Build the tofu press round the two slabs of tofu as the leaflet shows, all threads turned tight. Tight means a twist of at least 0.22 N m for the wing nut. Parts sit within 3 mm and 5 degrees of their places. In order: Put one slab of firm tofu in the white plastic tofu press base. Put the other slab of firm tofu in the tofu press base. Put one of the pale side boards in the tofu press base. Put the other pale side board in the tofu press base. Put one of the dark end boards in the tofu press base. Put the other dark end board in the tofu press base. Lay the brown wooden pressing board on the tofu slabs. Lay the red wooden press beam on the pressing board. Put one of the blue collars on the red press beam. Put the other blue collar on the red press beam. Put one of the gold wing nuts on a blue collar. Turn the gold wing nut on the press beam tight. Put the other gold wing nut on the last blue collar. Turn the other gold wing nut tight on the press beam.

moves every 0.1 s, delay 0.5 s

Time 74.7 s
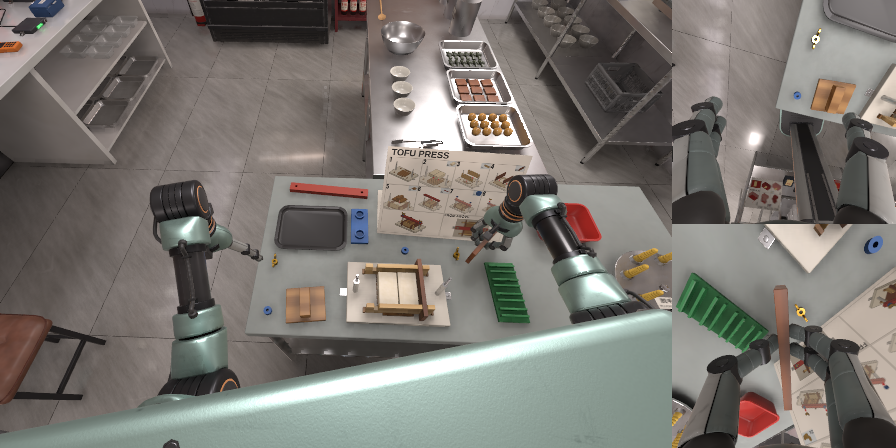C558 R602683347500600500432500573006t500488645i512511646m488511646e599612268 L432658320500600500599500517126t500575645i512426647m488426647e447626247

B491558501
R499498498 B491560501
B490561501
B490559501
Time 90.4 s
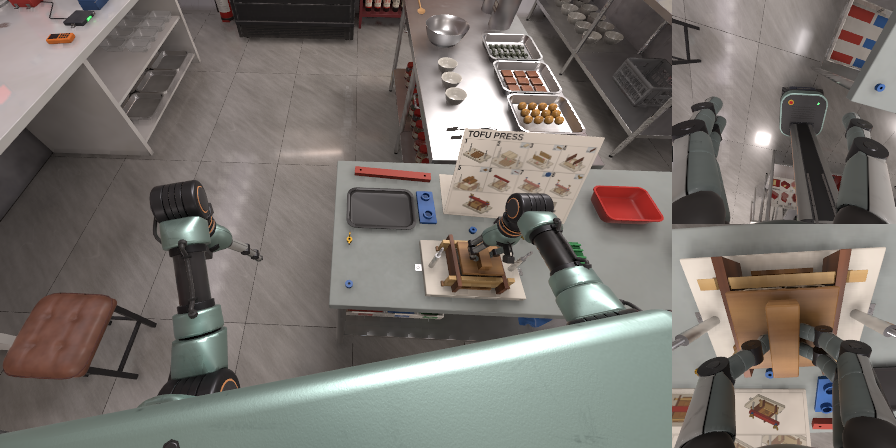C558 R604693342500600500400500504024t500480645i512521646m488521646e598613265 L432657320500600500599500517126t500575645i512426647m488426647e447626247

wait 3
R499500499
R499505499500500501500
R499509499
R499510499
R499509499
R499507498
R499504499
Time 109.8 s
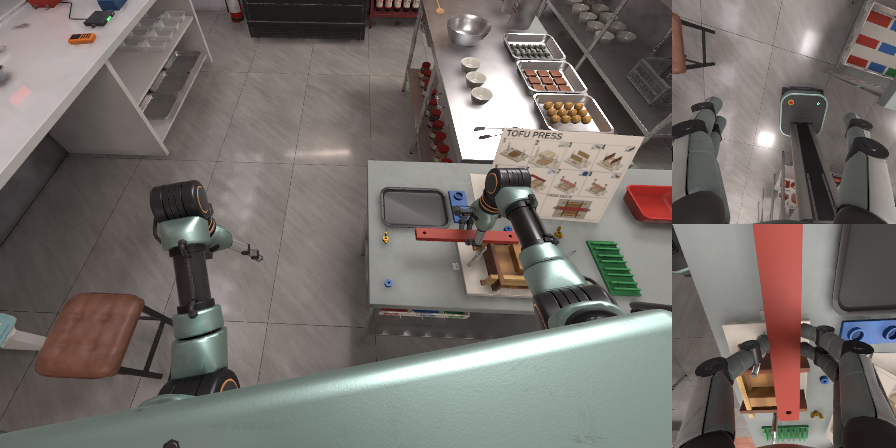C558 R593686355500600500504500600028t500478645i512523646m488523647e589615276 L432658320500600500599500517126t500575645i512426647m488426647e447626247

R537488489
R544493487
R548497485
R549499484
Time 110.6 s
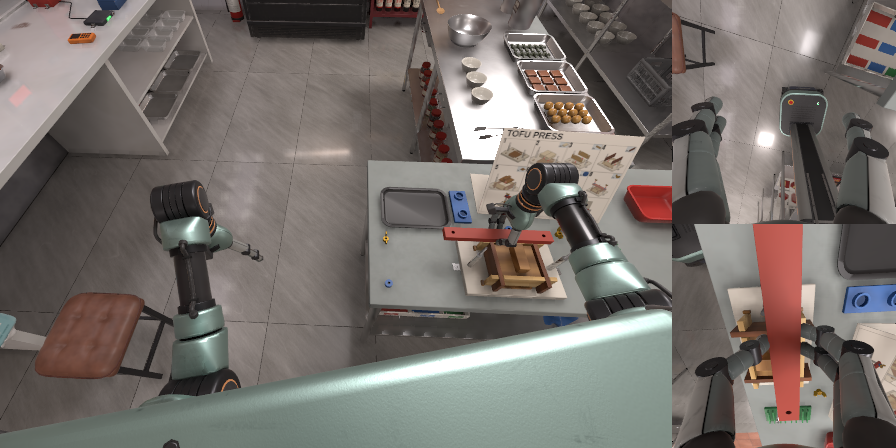C558 R616677348500600500504500600028t500478645i512523646m488523647e606605270 L432657320500600500599500517126t500575645i512426647m488426647e447626247

R507501497
R502501498
hold
hold
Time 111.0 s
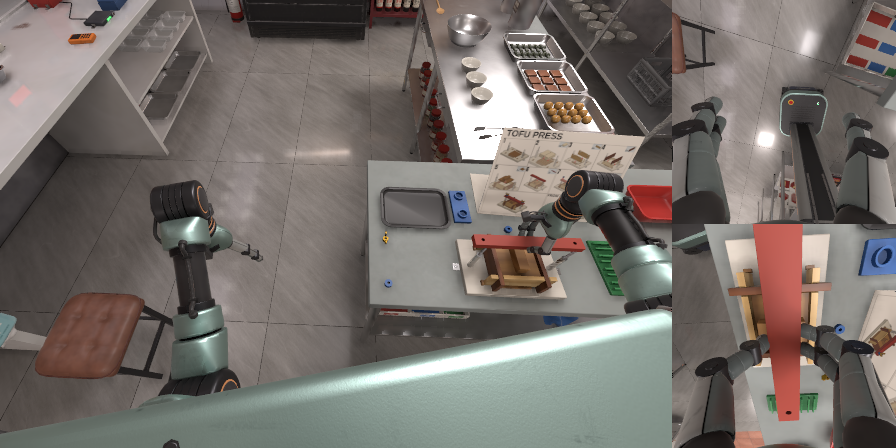C558 R631678344500600500504500600028t500478645i512523646m488523647e611600269 L432657320500600500599500517126t500575645i512426647m488426647e447626247

hold
hold
R499498498
hold
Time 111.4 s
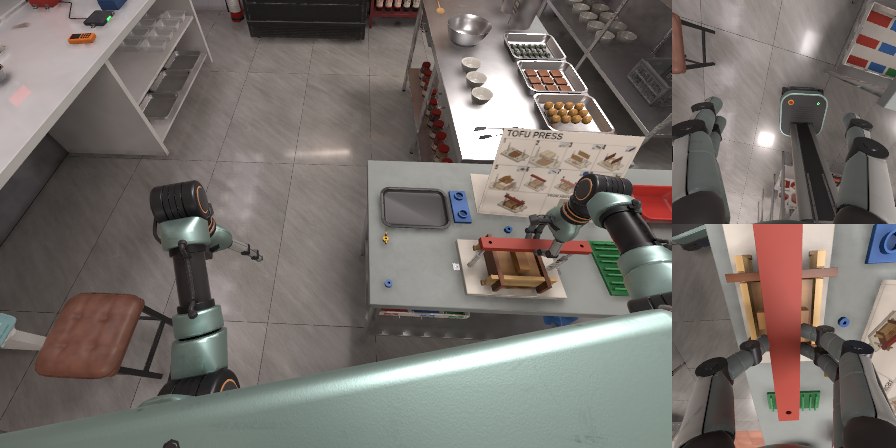C558 R635679343500600500504500600028t500478645i512523646m488523647e612599269 L432658320500600500599500517126t500575645i512426647m488426647e447626247

R499497498
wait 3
R499499499
R499501499
R499503498
R499505498
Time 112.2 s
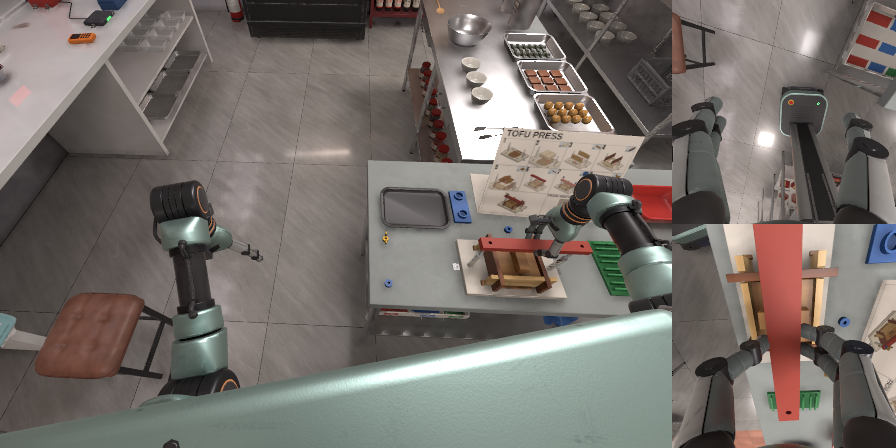C558 R635679343500600500504500600028t500478645i512523646m488523647e612599269 L432658320500600500599500517126t500575645i512426647m488426647e447626247

R499509498
R499513499t500524490i500478491
R499516499
R499516499
R499515498
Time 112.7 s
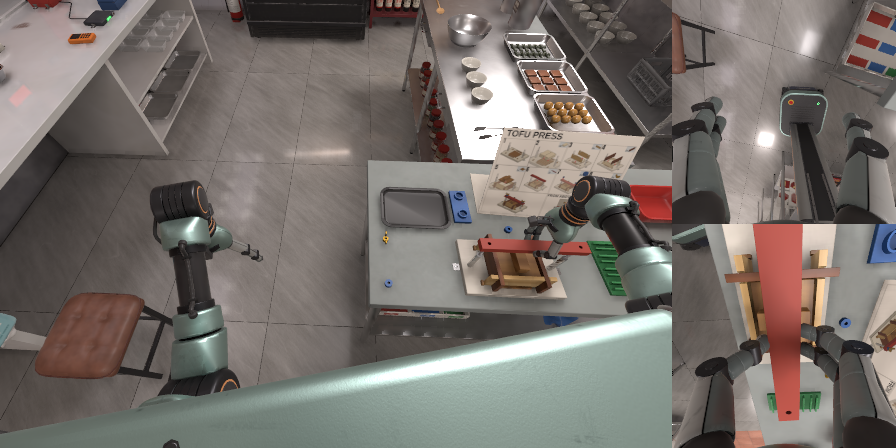C558 R635681343500600500504500600028t500478645i512523646m488523647e612600269 L432658320500600500599500517126t500575645i512426647m488426647e447626247

R499513499
R499508498
R499504499
R499501498
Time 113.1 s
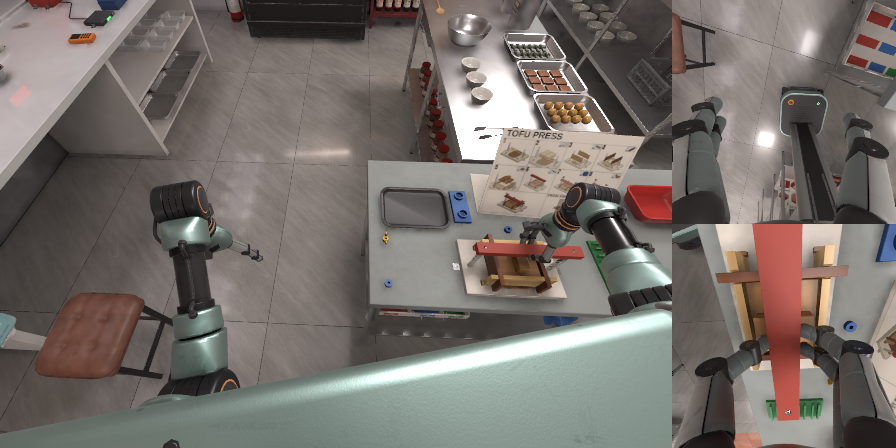C558 R635688343500600500504500600028t500478645i512522646m488522647e607603273 L432658320500600500599500517126t500575645i512426647m488426647e447626247

hold
hold
hold
Rt500513496i500489497m500489497
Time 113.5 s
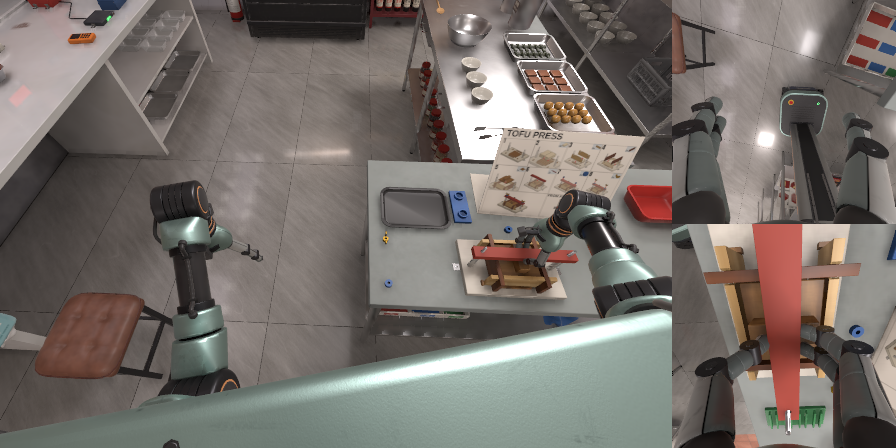C558 R635693343500600500504500600028t500478645i512522646m488522647e605604275 L432658320500600500599500517126t500575645i512426647m488426647e447626246

Rt500501500i500499500m500499500
Rt500499500i500501500m500501500
Rt500498500i500503500m500503500
Rt500497500i500504500m500504500
Rt500492500i500508500m500508500
Rt500489500i500510500m500510500
Ri500508500m500510500
Rt500495500i500504500m500505500
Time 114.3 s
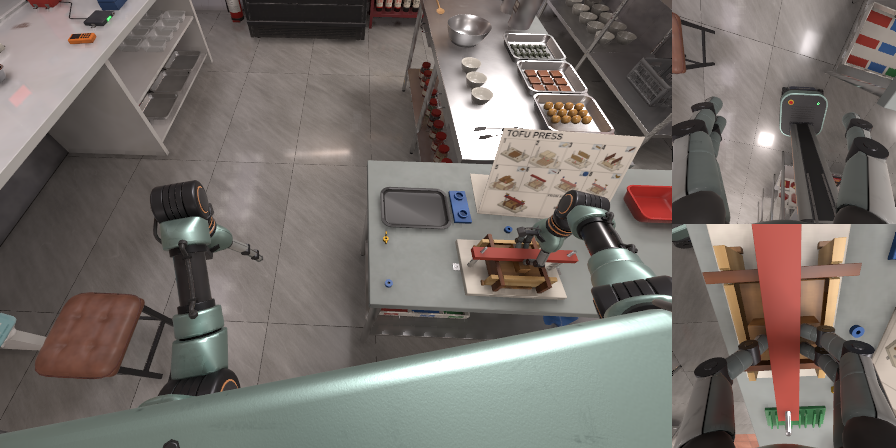C558 R635693343500600500504500600031t500476646i512524646m488524647e605604275 L432658320500600500599500517126t500575645i512426647m488426647e447626247

hold
R499495499
R499488499
R499482499
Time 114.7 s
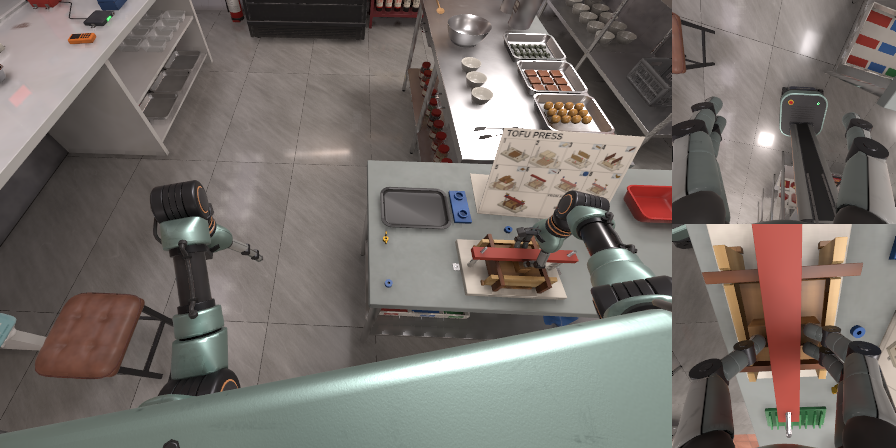C558 R635693343500600500504500600048t500467646i512532646m488532647e605604275 L432658320500600500599500517126t500575645i512426647m488426647e447626247

R499481499
R499485498
R499492499
hold
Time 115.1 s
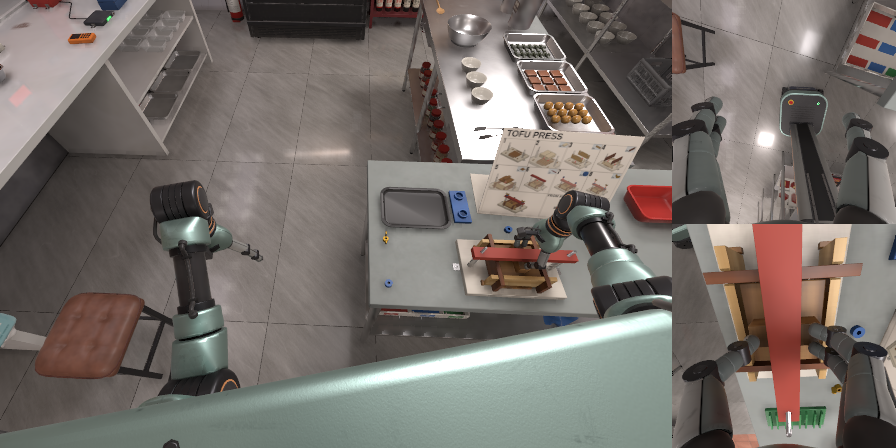C558 R635693343500600500504500600053t500464646i512534646m488535647e605604275 L432658320500600500599500517126t500575645i512426647m488426647e447626247

hold
hold
R499493498t500502500i500499500m500498500
R498487498500499500500t500511498i500492499m500492499
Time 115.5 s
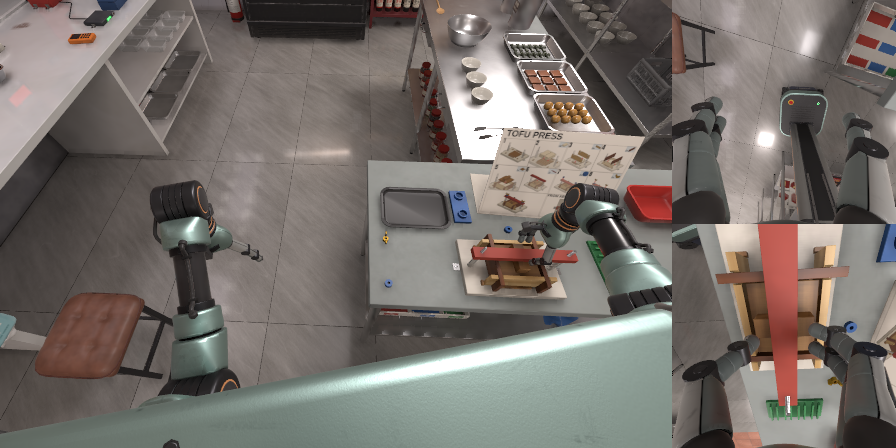C558 R635686343501600500504500600053t500464646i512534646m488535647e609602271 L432658320500600500599500517126t500575645i512426647m488426647e447626247

R491483498500496500500t500503500i500498500m500498500
R482482497500492500500t500512498i500491499m500491499
R469486494500486500500t500497501i500501501m500500501
R458491493500481500500t500497501
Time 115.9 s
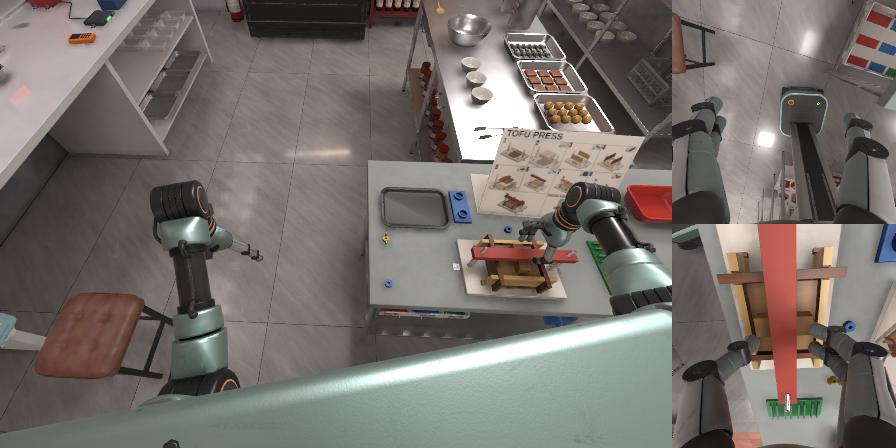C558 R635686343500600500504500600053t500464646i512534646m488535647e609602271 L432658320500600500599500517126t500575645i512426647m488426647e447626247

R451497492500478500500m500503500
R447501492500476500500
R446503492500475501500
R445504492499474501500
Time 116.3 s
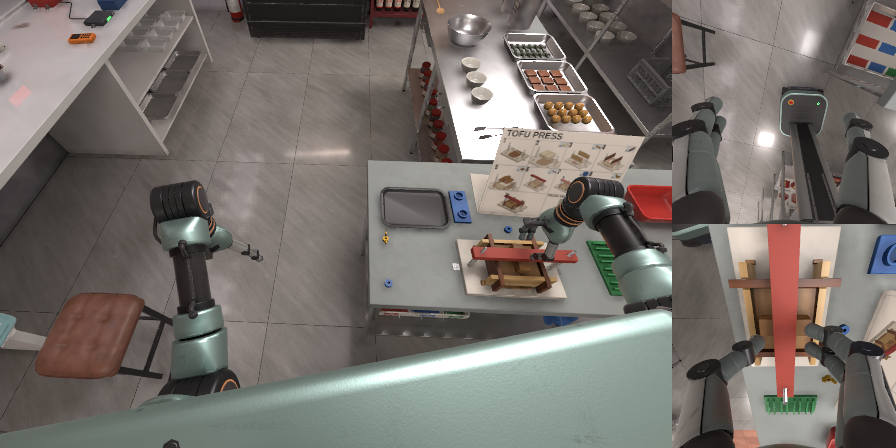C558 R631680343500600500498500600042t500471645i512530646m488531646e612600268 L432658320500600500599500517126t500575645i512426647m488426647e447626247

R447506492499475500500
R447509492500476500500
R448514492500477500500
R451518493500478500500
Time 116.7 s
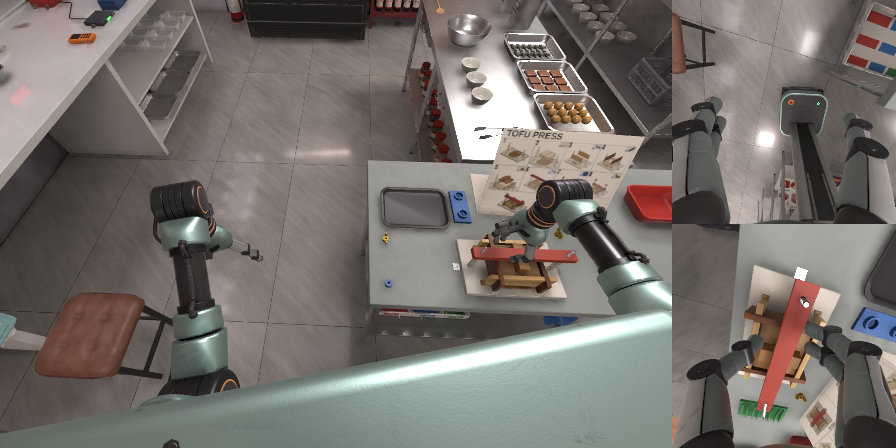C558 R611678340501600501466500594045t500468646i512531647m488531647e610604261 L432658320500600500599500517126t500575645i512426647m488426647e447626247

R451521493500477500500
R452523492500478500500
R451525492500478500500
R451525493500477500500
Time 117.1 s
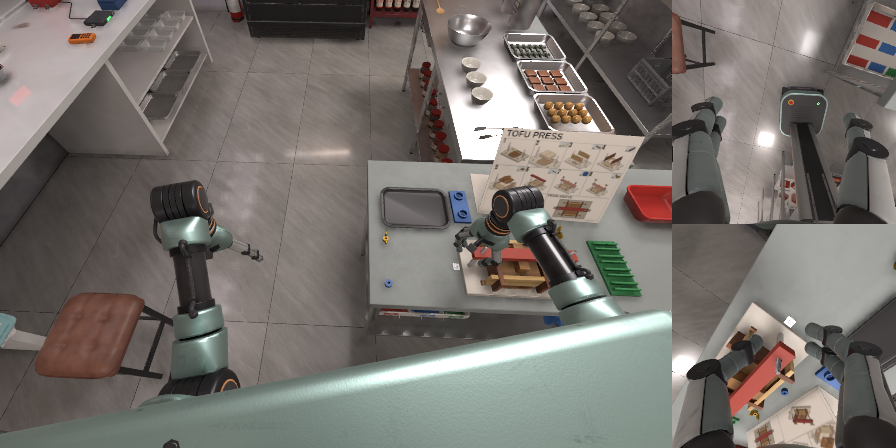C558 R587682336500600500433500574046t500468646i512531647m488531646e598615258 L432658320500600500599500517126t500575645i512426647m488426647e447626247

R454524493500478500500
R457523493500480500500
R464521494500484500500
R474518495501488500500
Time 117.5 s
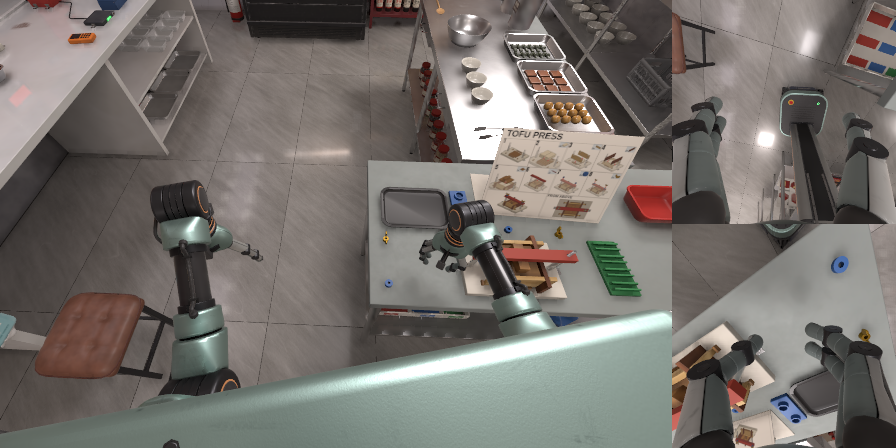C558 R566691334500600500412500548046t500468646i512531647m488531646e578625255 L432658320500600500599500517126t500575645i512426647m488426647e447626247

R486512497501493501500
R494507498500497501500
R499503499500499500500
hold
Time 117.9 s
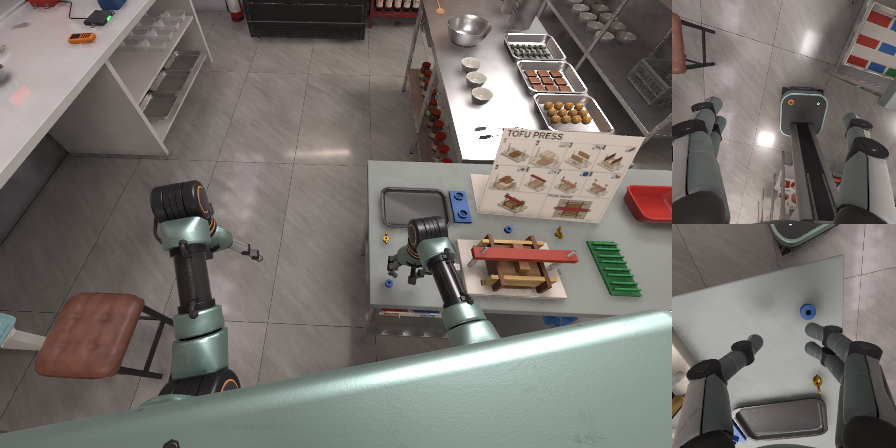C558 R546702331500600499401501517046t500468646i512531647m488531646e558629254 L432658320500600500599500517126t500575645i512426647m488426647e448626247

hold
hold
hold
R501499499
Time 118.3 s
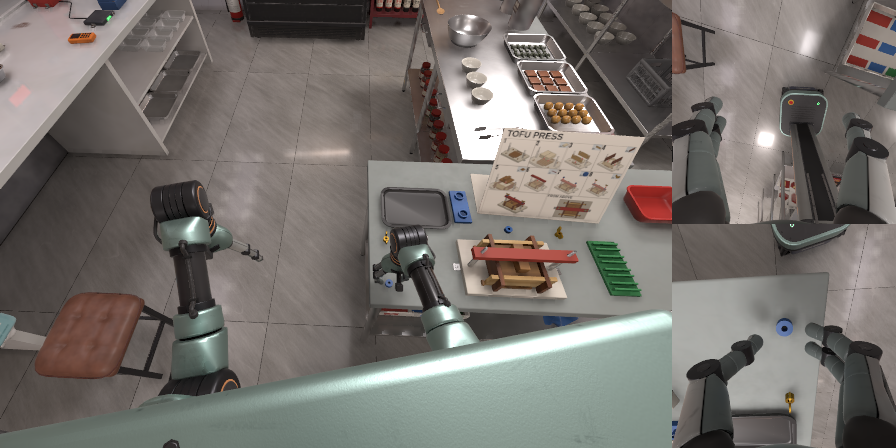C558 R539708330500600500400500504046t500468646i512531647m488531646e552629254 L432658320500600500599500517126t500575645i512426647m488426647e448626247

hold
R501499500
hold
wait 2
R500503499t500505500i500495500m500495500
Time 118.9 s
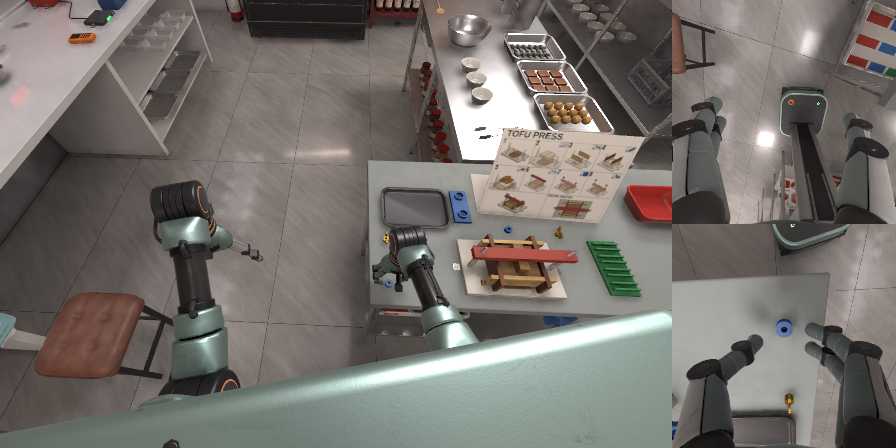C558 R539709330500600500400500504046t500468646i512531647m488531646e552629254 L432658320500600500599500517126t500575645i512426647m488426647e447626247

R500508499
R500514499t500505500
R500518499t500503499
R500516499t500508498i500494499m500495499
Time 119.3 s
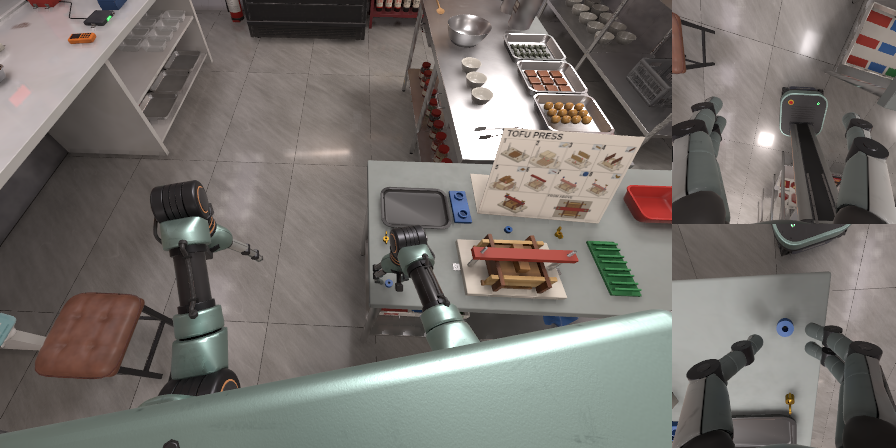C558 R539709330500600500400500504046t500468646i512531647m488531646e552629254 L432658320500600500599500517126t500575645i512426647m488426647e447626247

R500510499t500501500i500499500m500499500
R500505499t500499500
hold
Ri500503501
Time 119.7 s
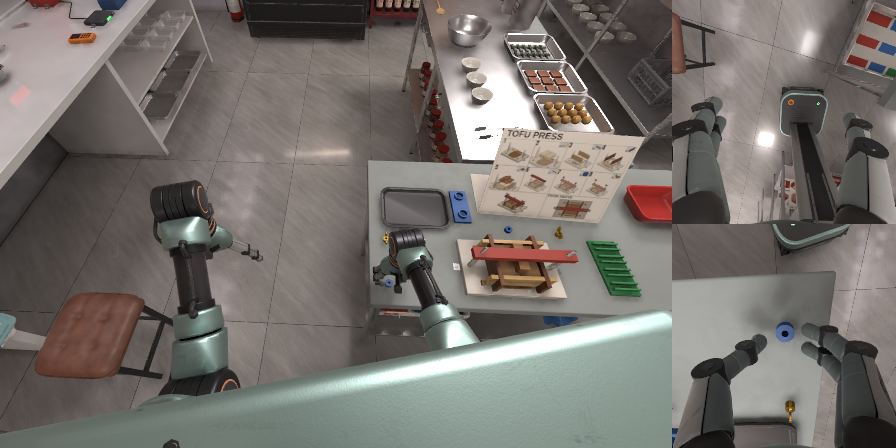C558 R539714330500600500400500504037t500473646i512526647m488527646e552629256 L432658320500600500599500517126t500575645i512426647m488426647e447626247

Rm500501501
Rt500503501i500497501m500497501
Rt500504500i500496500m500496500
Rt500504500i500496500m500495500
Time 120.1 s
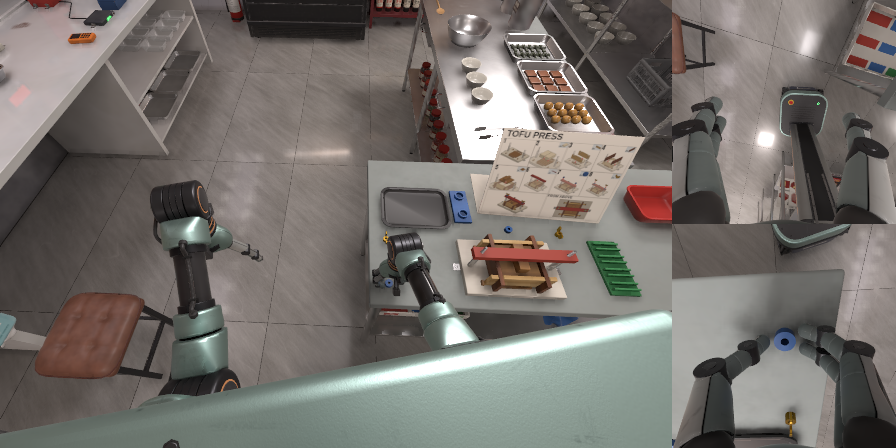C558 R539718330500600500400500504032t500475645i512523646m488525646e552628258 L432658320500600500599500517126t500575645i512426647m488426647e448626247

Rt500505500i500495500m500495500
Rt500505500i500495500m500495500
Rm500495500
Rt500505500i500495500m500495500
Rt500505500i500495500m500495500
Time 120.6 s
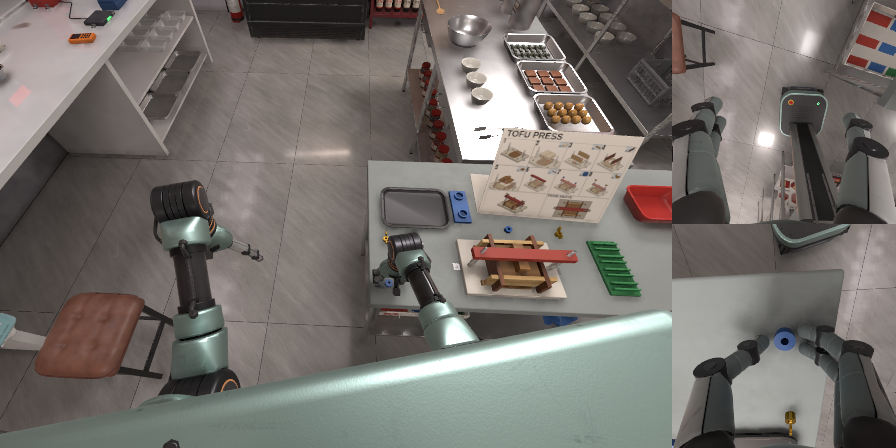C558 R539717330500600500400500504030t500476646i512522647m488523647e552628258 L432658320500600500599500517126t500575645i512426647m488426647e447626247

Rt500499500i500500501m500495500
Rt500502500i500499500m500499500
Rt500507497i500495498m500496498
Rt500514495i500491497m500493497
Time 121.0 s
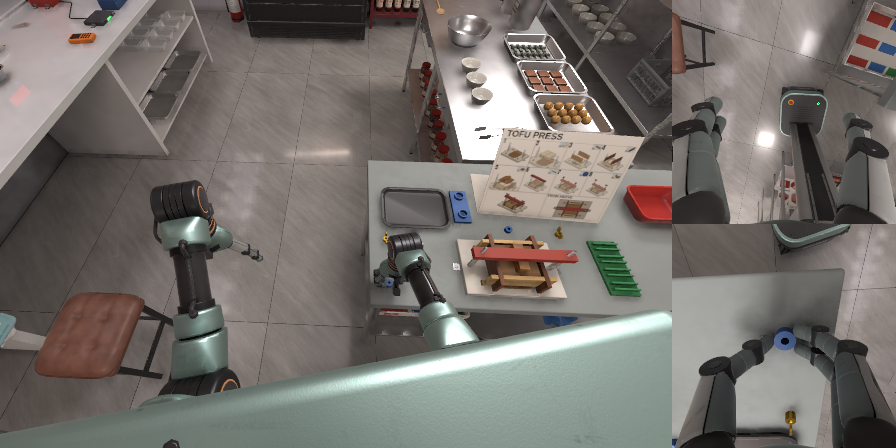C558 R539718331500600500400500504020t500481645i512518646m488518646e552628258 L432658320500600500599500517126t500575645i512426647m488426647e447626247

Rt500517493i500489496m500490496
R501498498500501500500t500515494i500489496m500490496
R504494499500502500500i500488496m500489496
R511486501500507500500
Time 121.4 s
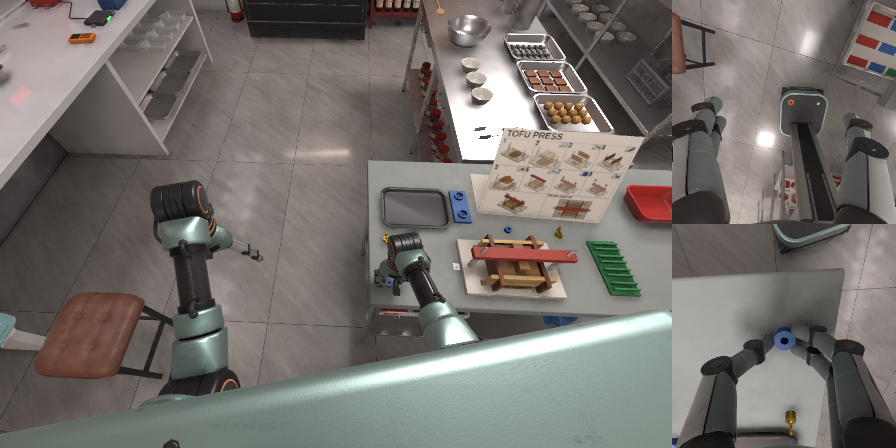C558 R539717331500600500400500504017t500481646i512516647m488515647e552628258 L432658320500600500599500517126t500575645i512426647m488426647e447626247

R519479503500513500500
R529475505500520500500
R539472507500527500500
R544472508500530500500
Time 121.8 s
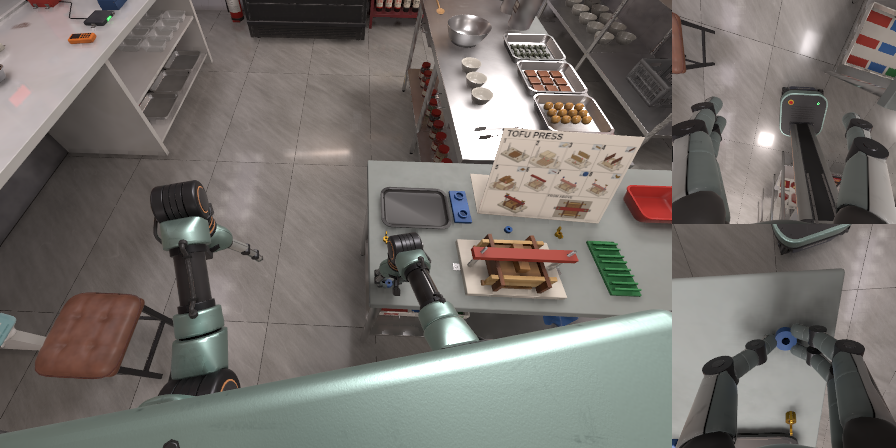C558 R539717330500600500400500505014t500484645i512516647m488514646e552628258 L432658320500600500599500517126t500575645i512426647m488426647e447626247

R546471509500532500500
R545471509500531500500
R546470509500532500500
R546471509500532500500
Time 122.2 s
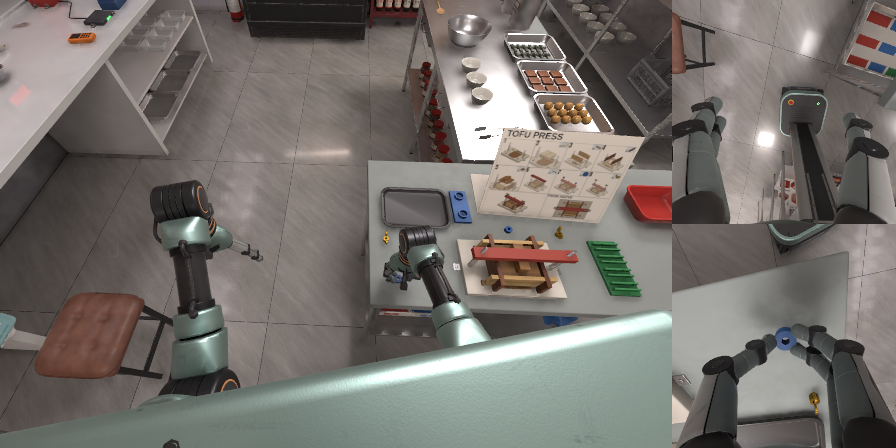C558 R549708332500600500404500529013t500484645i512515647m488514646e562628256 L432658320500600500599500517126t500575645i512426647m488426647e448626247

R545472508500532500500
R546470509500532500500
R545471509500531500500
R541477508500529500500
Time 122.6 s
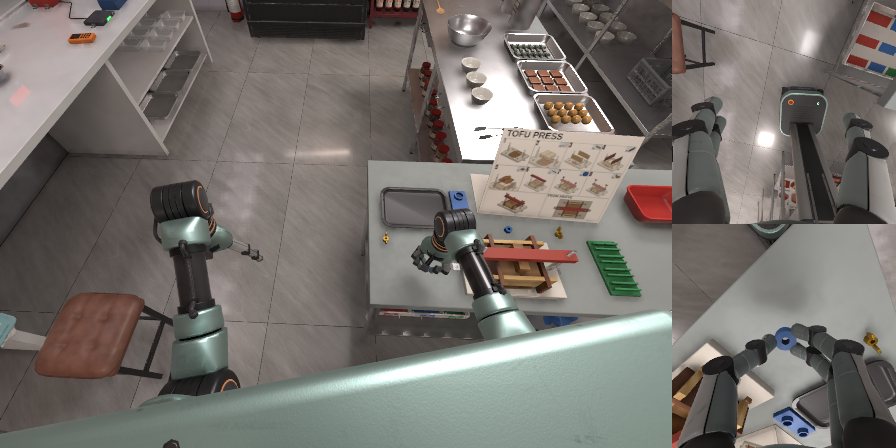C558 R566697336501600500424500565013t500484645i512515647m488514646e575626258 L432658320500600500599500517126t500575645i512426647m488426647e447626247

R535483506500525500500
R526492504500519500500
R516501502500512500500
R508505500
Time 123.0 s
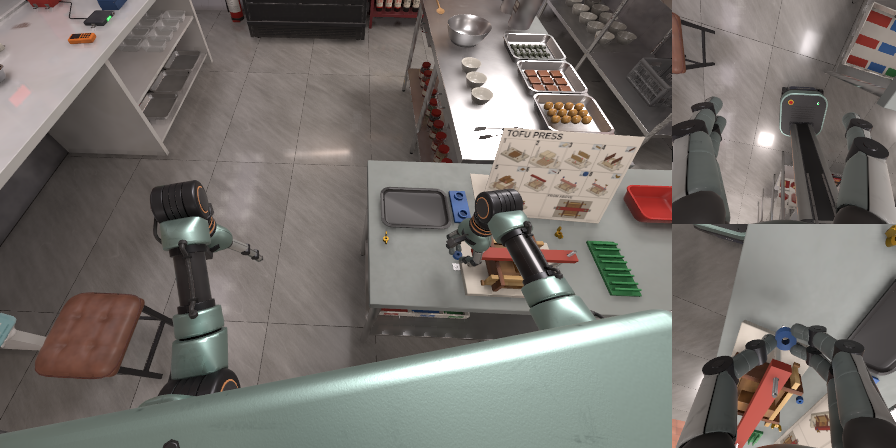C558 R586685340500600500463500593013t500484645i512515647m488514646e593617261 L432658320500600500599500517126t500575645i512426647m488426647e447626247

R502505500
R499503499500500499500
hold
hold
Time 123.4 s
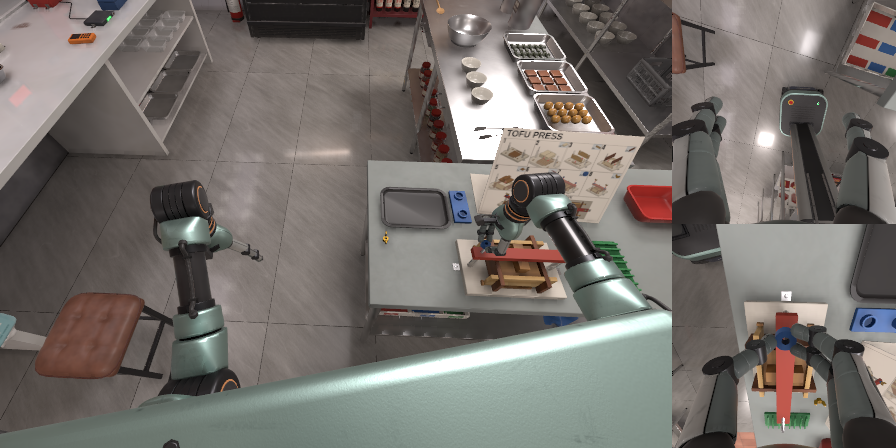C558 R603678344500600499501501600013t500484645i512515647m488514646e604609265 L432658320500600500599500517126t500575645i512426647m488426647e447626247

hold
hold
R498499498
hold
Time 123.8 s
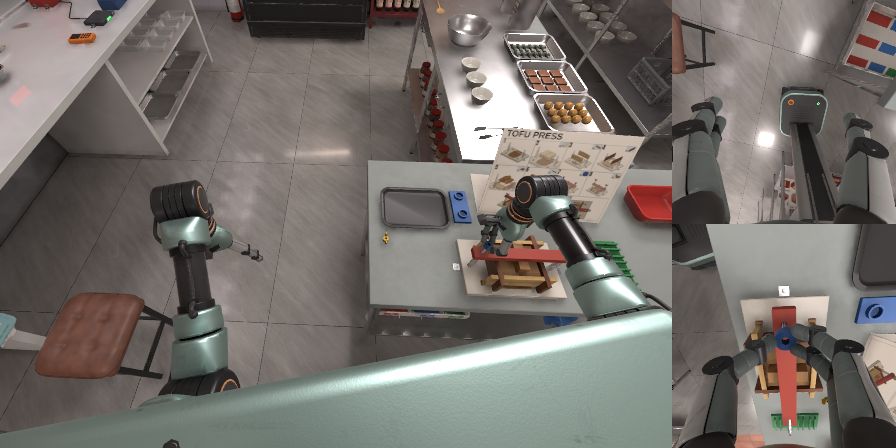C558 R604681344500600499504501600013t500484645i512515647m488514646e603610265 L432658320500600500599500517126t500575645i512426647m488426647e447626247

hold
hold
R499500499502500501500
R499502498503500502500
R500507498503500502500
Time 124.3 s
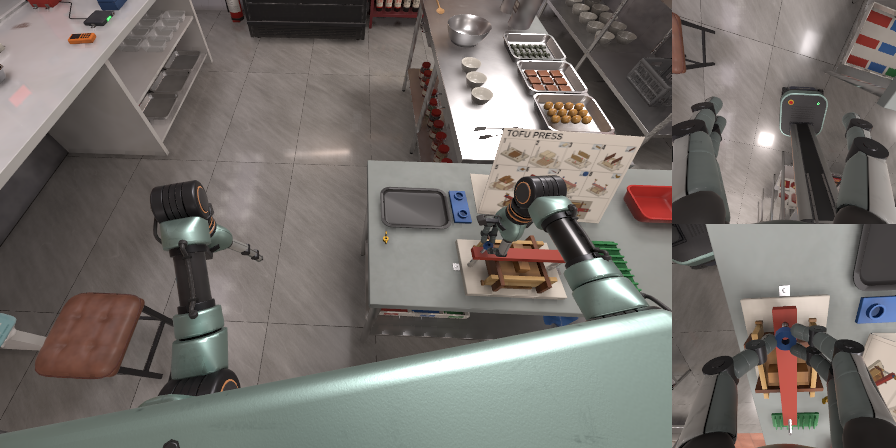C558 R604681344500600499504501600013t500484645i512515647m488514646e603610265 L432658320500600500599500517126t500575645i512426647m488426647e447626247

R500512498502500502500i500487495
R499514498
R499514499
R499510499t500511496i500489496m500492497
R499505499
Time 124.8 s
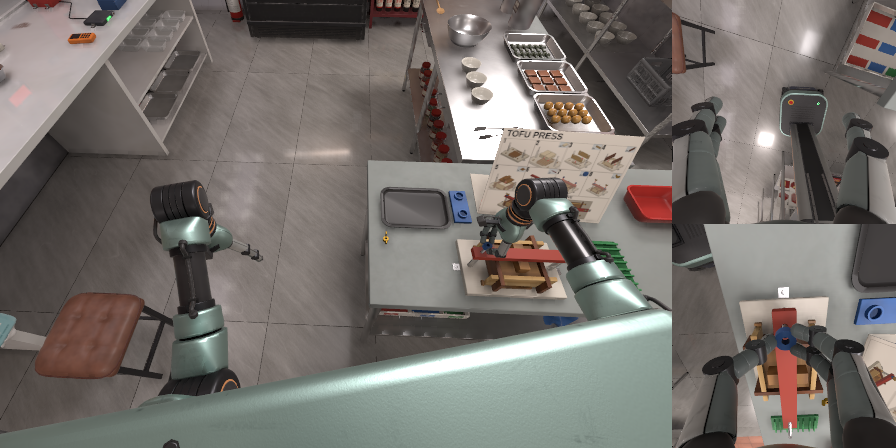C558 R604681344499600501504499600013t500484645i512515647m488514646e604609264 L432658320500600500599500517126t500575645i512426647m488426647e447626247

Rt500510496i500490496m500493497
R499500498t500511496
Rt500512496i500489496
Rt500513495i500488495m500491497
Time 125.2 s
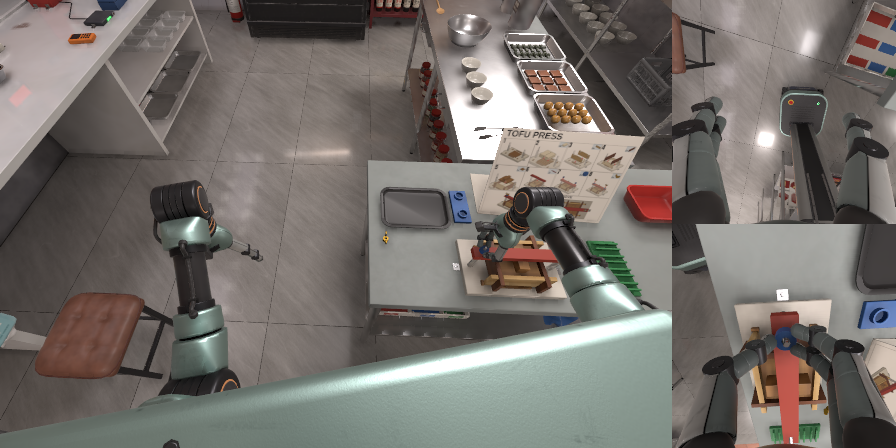C558 R604688344497600503504497600013t500484645i512515647m488514646e601611264 L432658320500600500599500517126t500575645i512426647m488426647e447626247

Rt500511496i500490497m500493498
Rt500504499i500497499m500498499
Rt500499500i500501500m500501500
Rt500498500i500502500m500502500
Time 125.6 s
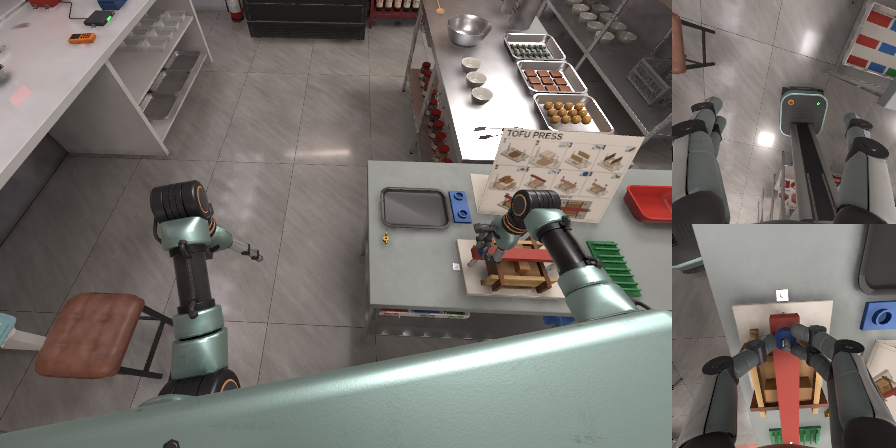C558 R604689344497600503504497600015t500483645i512516647m488515646e601612265 L432658320500600500599500517126t500575645i512426647m488426647e447626247

Rt500497500i500503500m500503500
Rt500496500i500504500m500504500
Rt500488500i500513500m500514501
Rt500490500i500515500m500517501
Ri500515500m500517501
Ri500505500m500509500
R499497500i500499500m500501500
R499492499i500496500m500497500
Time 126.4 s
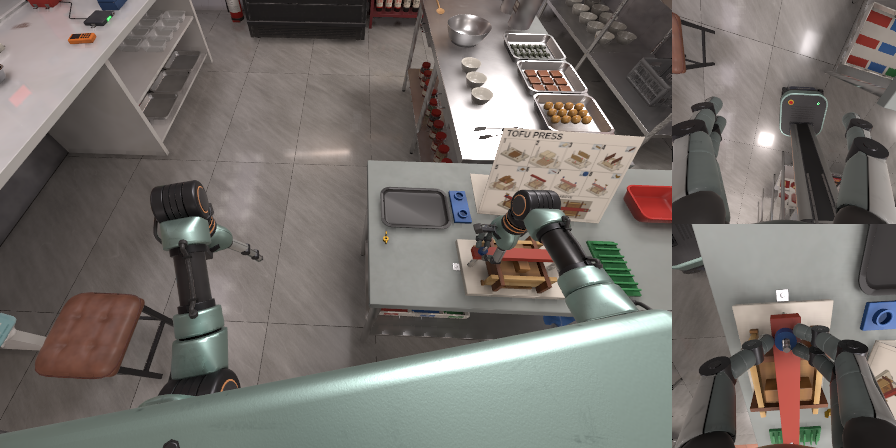C558 R604689344497600503504497600024t500477646i512520646m488518645e601612264 L432658320500600500599500517126t500575645i512426647m488426647e447626247

R498485500501498500500m500496500
R494475504501493499500
R488468509500486499500
R479470517500477499500
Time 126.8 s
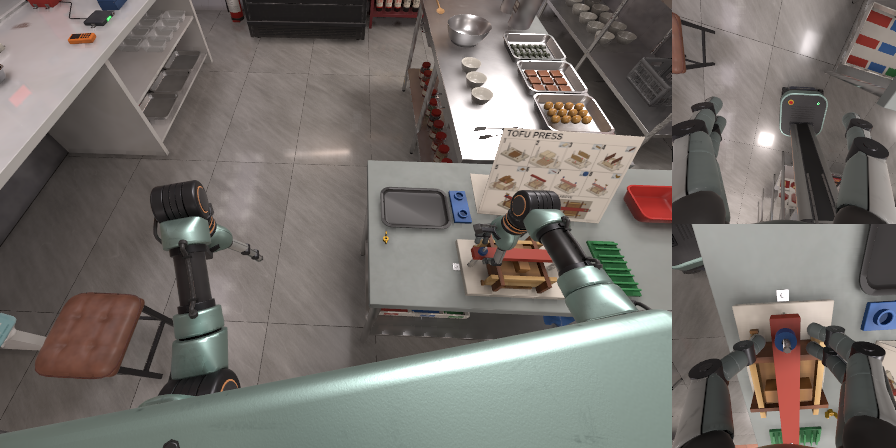C558 R604689344497600503504497600045t500470646i512533646m488533646e601612264 L432658320500600500599500517126t500575645i512426647m488426647e447626247

R474481522500471499500
R472497523499470498500
R474510521499471498500
R481514515500478499500
